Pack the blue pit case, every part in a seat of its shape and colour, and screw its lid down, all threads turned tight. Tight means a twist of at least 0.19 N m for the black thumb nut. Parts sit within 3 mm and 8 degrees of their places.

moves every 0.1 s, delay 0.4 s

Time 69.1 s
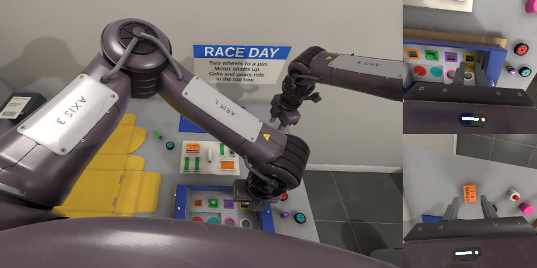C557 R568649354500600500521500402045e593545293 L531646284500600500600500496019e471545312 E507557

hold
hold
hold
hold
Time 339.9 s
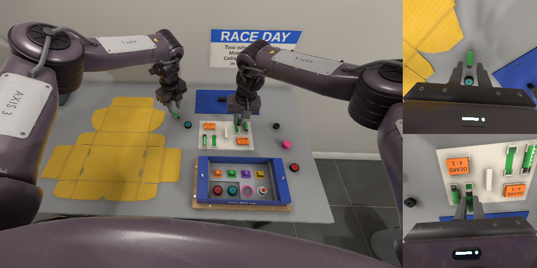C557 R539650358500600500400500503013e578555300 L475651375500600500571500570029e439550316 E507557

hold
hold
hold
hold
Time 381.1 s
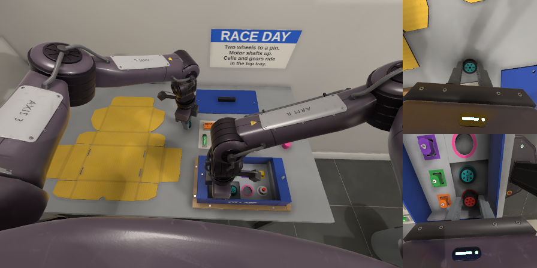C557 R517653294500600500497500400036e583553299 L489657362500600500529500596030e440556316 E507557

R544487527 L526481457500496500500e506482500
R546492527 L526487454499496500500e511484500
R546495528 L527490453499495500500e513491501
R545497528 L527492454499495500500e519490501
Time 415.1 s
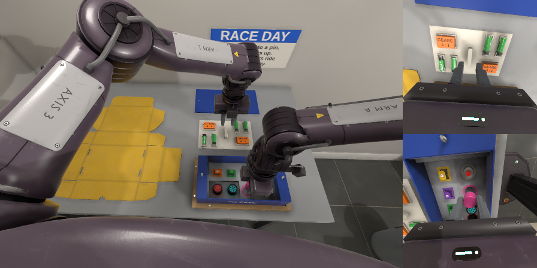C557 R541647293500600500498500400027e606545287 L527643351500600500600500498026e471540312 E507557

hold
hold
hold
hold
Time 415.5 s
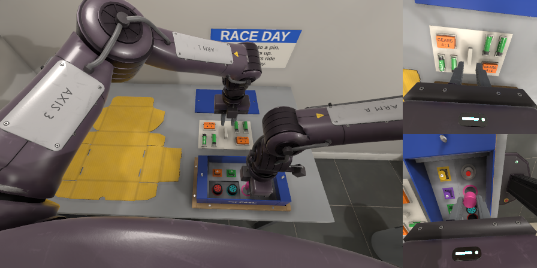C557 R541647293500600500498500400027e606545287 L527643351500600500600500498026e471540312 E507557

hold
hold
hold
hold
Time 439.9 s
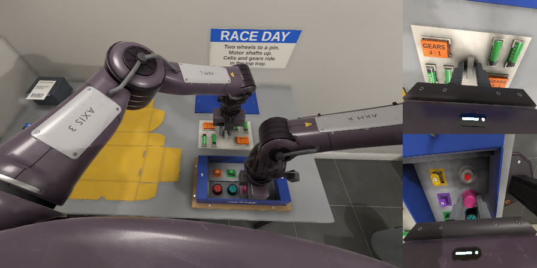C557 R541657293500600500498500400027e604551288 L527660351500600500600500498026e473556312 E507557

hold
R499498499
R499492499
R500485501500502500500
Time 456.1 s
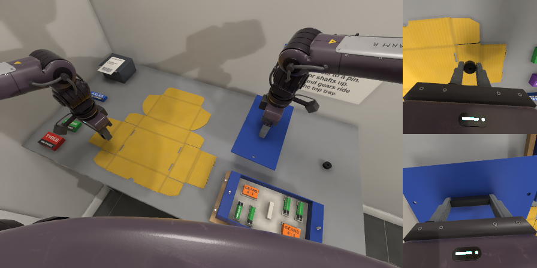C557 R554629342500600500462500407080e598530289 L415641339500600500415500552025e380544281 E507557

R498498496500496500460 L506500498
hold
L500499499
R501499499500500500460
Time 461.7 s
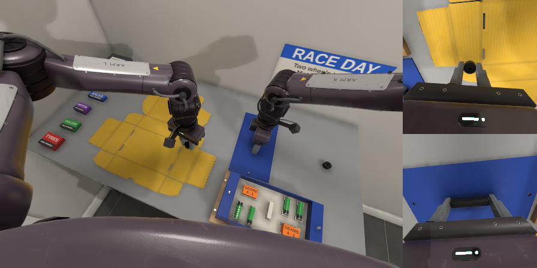C557 R553656341500600500465500406080e594544294 L488644331500600500415500552025e421548314 E507557

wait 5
R500493499500499500500 L495500501
R500485499500498500500 L488500503
R499476499500492500500 L477499506
R499471499500486500500 L467499509
R499467499500483500500e499491499 L461499511e476495489
R499466498500482500500e498477497 L460499512e477494488
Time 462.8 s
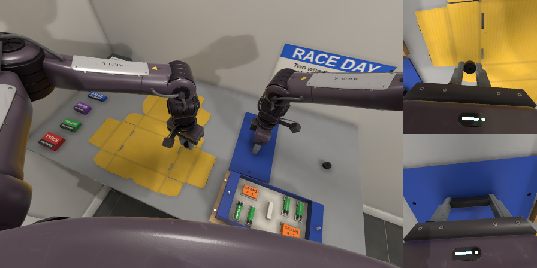C557 R553653341500600500467500406080e594543293 L485645332500600500415500552025e419548313 E507557

R498466497501482500500 L466499511
R497466496501481500500 L475499508
R496467494500481500500 L486499504
R494468493500482500500 L495499501500499501500
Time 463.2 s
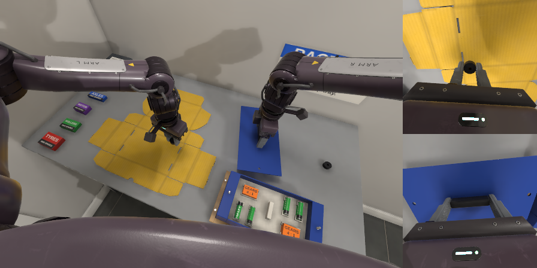C557 R553638341500600500494500400080e596534291 L468644338500600500415500552025e408546308 E507557

R490471489500482500500 L499499499
R486474485500481500500 L500499499500500500500
R482478482500481500500e493484497
R480482479500482500500e492485498
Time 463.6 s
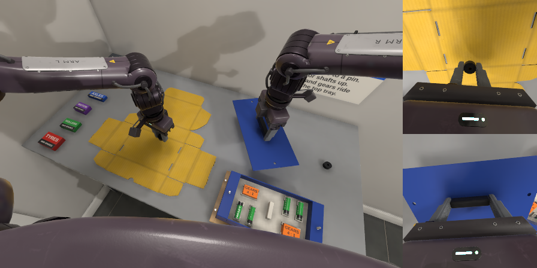C557 R551624338500600500523500403080e597524288 L462644340500600500414500552025e404546306 E507557

R479487477500482500500
R478491477500481500500
R477495476499481500500
R477499476500481500500
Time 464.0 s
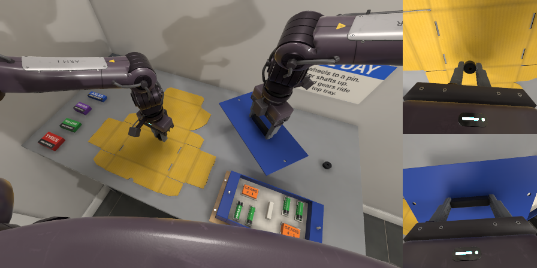C557 R542615330500600501550501413080e595517285 L462644340500600500414500552025e404546306 E507557

R479507478500482500500
R482515481500482500500
R488523487500481500500
R494528493500482500500e489510511
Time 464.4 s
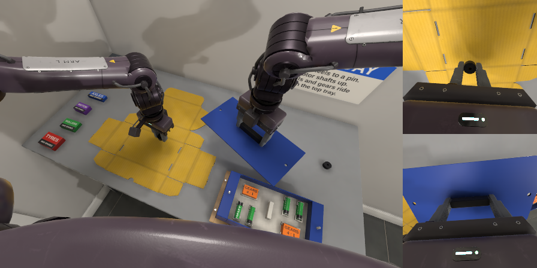C557 R532614320500600500573500432080e592514286 L462645340500600500414500552025e404546306 E507557

R498524497500486501500e491508508
R500518498500490501500
R501510498500493500500
R501505498500496500500
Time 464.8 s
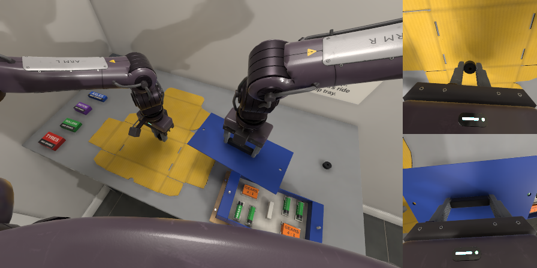C557 R528625316500600500589500454080e587517290 L462645340500600500414500552025e404546306 E507557

hold
hold
hold
hold
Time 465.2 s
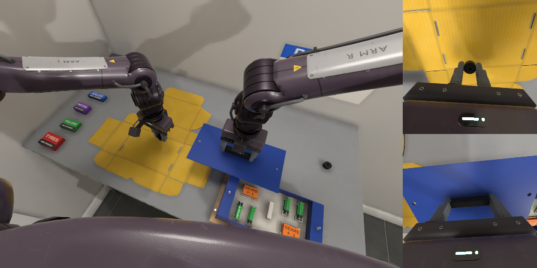C557 R528629315500600500593500463080e586519292 L462644340500600500414500552025e404546306 E507557

hold
L501499498
R500499499
L501499499
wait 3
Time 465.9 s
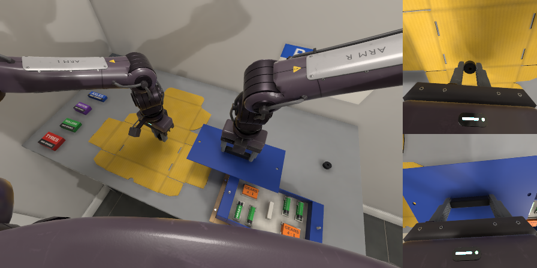C557 R528630316500600500593500462080e586519292 L462644340500600500414500552025e404546306 E507557

B494496500
B483488500
B470480501
B461473501
B454469500
B452467500
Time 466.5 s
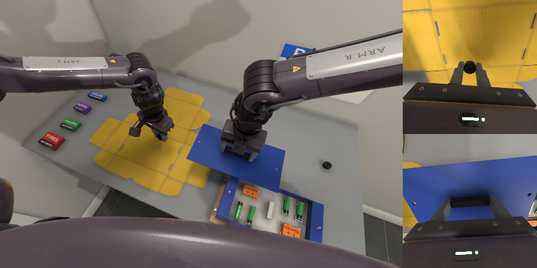C557 R529630314500600499593499462080e588519289 L464645338500600499414501552025e406546302 E507557

B453468501
B457471501
B464476500
B474482500
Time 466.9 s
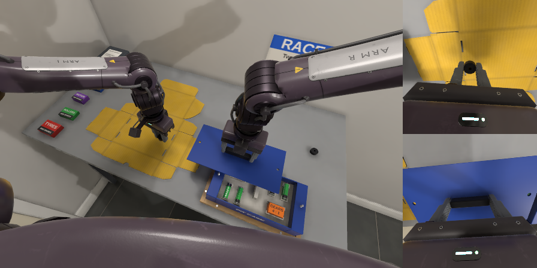C558 R532632308500600500593500462080e591522281 L466646332500600500415500552025e409548296 E507557

B486490500
hold
hold
hold
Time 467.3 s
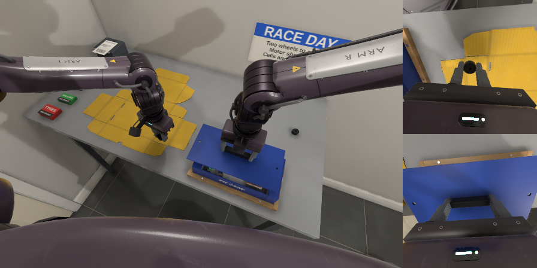C557 R532633311500600500593500462080e590523288 L467647335500600500415500552025e408549302 E507557

hold
hold
R502497496501500500500
R501499499
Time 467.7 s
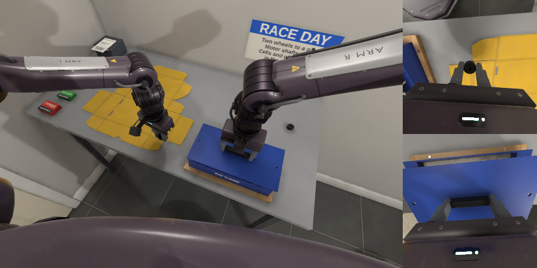C558 R526633318500600499593500463080e584522294 L461648342500600499414500551025e403548307 E507557

hold
hold
hold
R501503500
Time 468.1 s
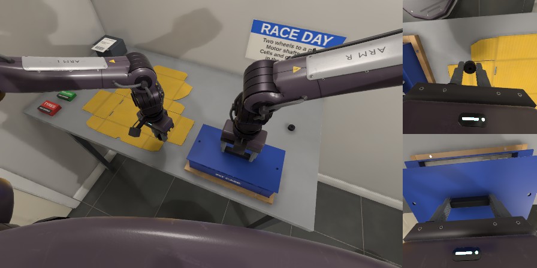C557 R524633319500600500593500462080e582523296 L459648344500600500414500552025e400549310 E507557

R502507501
R501506501
R501503500
hold
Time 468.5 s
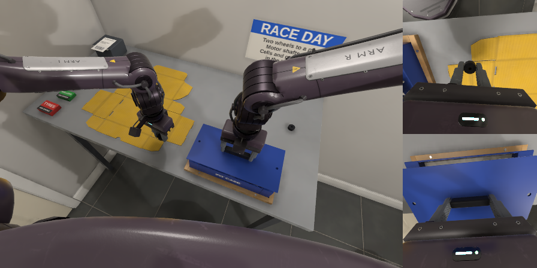C557 R524634320500600500593500462080e581523296 L458648344500600500414500552025e400549310 E507557

hold
hold
hold
hold
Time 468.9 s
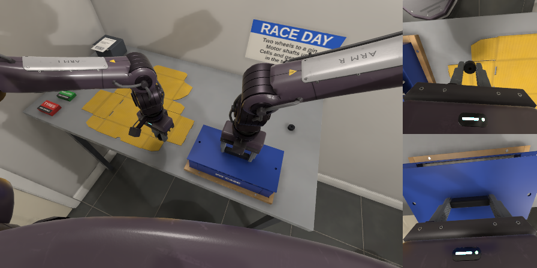C557 R524636320500600500593500462080e581525297 L458648344500600500414500552025e400549310 E507557

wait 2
R502502502500501500500
R504505505
R503506504
R501507501
R500507499
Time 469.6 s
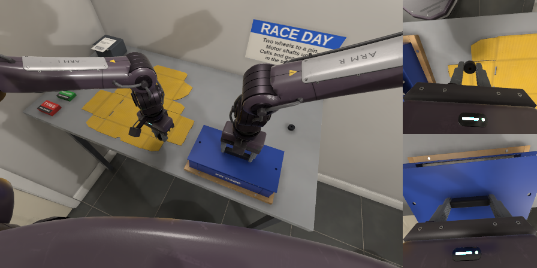C557 R524637321500600500592500462080e581525297 L458648344500600500414500552025e400549310 E507557

R500505499
R500502499
hold
R501499499
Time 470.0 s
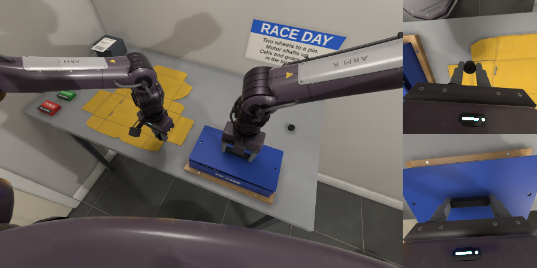C557 R525641322500600500592500462080e580527298 L458648344500600500414500552025e400549310 E507557

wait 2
R500502499
R500506499500500500510
R501504499500500500508
hold
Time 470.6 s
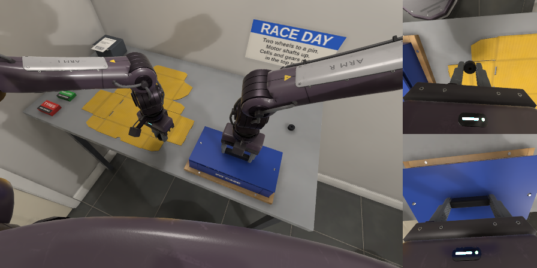C557 R525641322500600500592500462080e580528298 L458648344500600500414500552025e400549310 E507557

hold
hold
hold
R500499499
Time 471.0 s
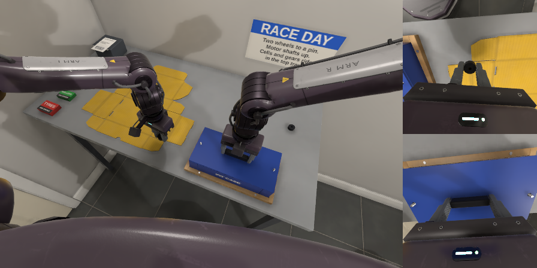C557 R525643322500600500592500462086e580529299 L458648344500600500414500552025e400549310 E507557

R500493499 L502498499
R501486499 L505497498
R503478500500499500500 L509496497
R508474503500498500460 L513494496
R522484512500495500460 L517492494
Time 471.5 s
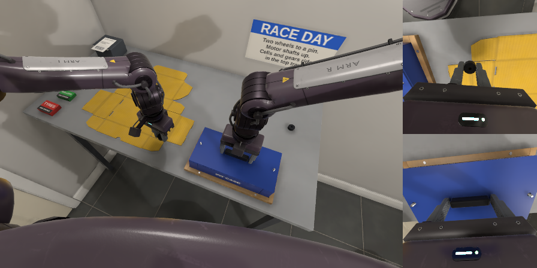C557 R525641322500600500592500462088e580528299 L459648344500600500414500552025e400549310 E507557

R536497521500492500460e520503491 L521491494
R544505526500490500500e524515492 L524490494e518494509
R545509527500490500460e523520493 L527489494e522487511
R544511526501490500473e519521495 L527489493e522488509
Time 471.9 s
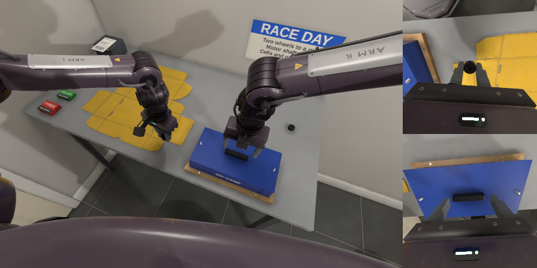C557 R529633325500600500594500465088e585523295 L464646342500600500414500552025e403549312 E507557

R543511526501490500500e515521496 L526488493e522492509
R543512525500490500500e510520498 L525488492e524488508
R543513526500489499500e506519500 L526489493500499500500e524487507
R543513526501489499500e502518503 L525489493e522492505
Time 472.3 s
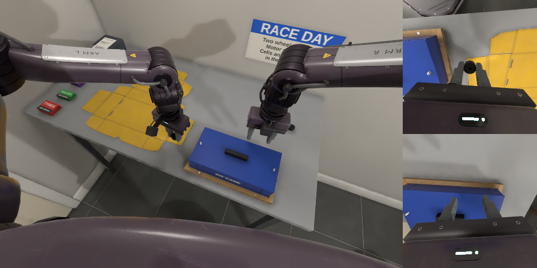C557 R551637339500600500598500482047e595530291 L476641340500600500414500552025e411544315 E507557

R542513526501490500500e499518504 L524489494e520496505
R541513525501490500500e495518507 L520490494e518497504
R539512524500490500500e491519510 L516493495e515498503
R532510520500492499500e489519510 L512495496e512497502
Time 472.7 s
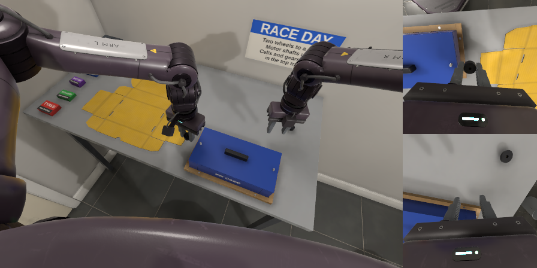C557 R567643349500600500600500496041e598539290 L486637338500600500414500551025e421540318 E507557

R522507514501494499500 L508496497e510495501
R513504507 L504497498e507493500
R506501503501498500500 Le505492499
L499499498
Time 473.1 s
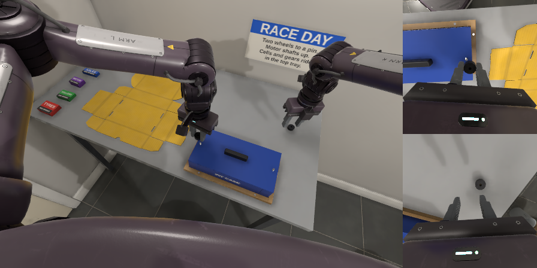C557 R585649361500600500599500511041e596546293 L494634336499600500414499551025e427538319 E507557

hold
R499499499
hold
hold
